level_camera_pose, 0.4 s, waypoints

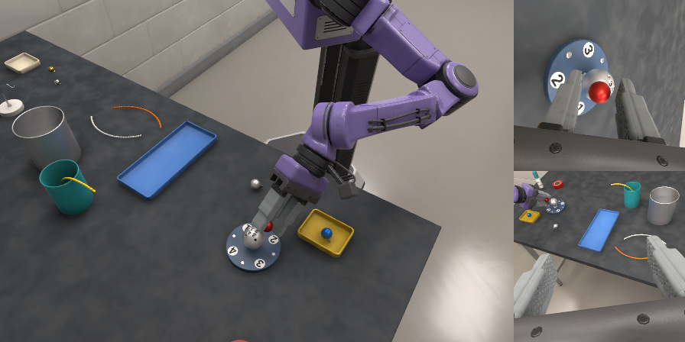R -178 270 997, -11 44 -89, -99 -2 11, 94. L 18 571 381, -53 67 -51, -68 -70 -22, 37. Camera 636, -1 75 67, 100 1 0
R456568499489544411401498511094 L505643345447567449432430478037

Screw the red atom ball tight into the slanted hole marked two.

L505642345484583446464444425037
